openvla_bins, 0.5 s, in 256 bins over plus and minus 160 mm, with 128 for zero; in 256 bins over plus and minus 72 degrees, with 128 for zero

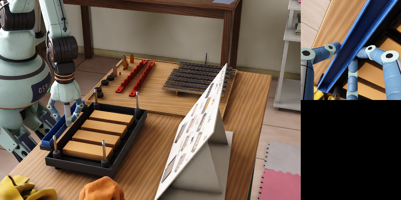R -270 66 1399, -5 86 51, 96 19 -22, 25, tips 0 -28 147, 12 12 143, -12 12 143. Base. Camera 1585, -1 -87 -48

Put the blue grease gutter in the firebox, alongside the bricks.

128 132 130 126 128 129 19 128 119 131 130 132 129 125 133 130 128 128 128
